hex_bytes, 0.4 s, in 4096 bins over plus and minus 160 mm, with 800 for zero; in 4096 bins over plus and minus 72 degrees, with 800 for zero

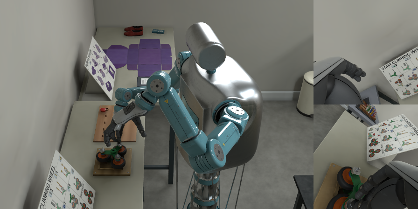R -185 1325 1585, 0 100 0, -39 0 -92, 2, tips 15 38 124, 24 54 126, 6 55 126. L -95 845 1016, 0 100 0, 96 0 29, 96, tips 15 12 123, 21 -106 124, 4 -106 125. Base. Camera 1437, 0 58 82, 100 0 0

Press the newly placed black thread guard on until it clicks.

80580585F800800800FFF8088737E37F07CD7ED7FA7BD7E9800800800800800800000800800800800800800800800800800800800
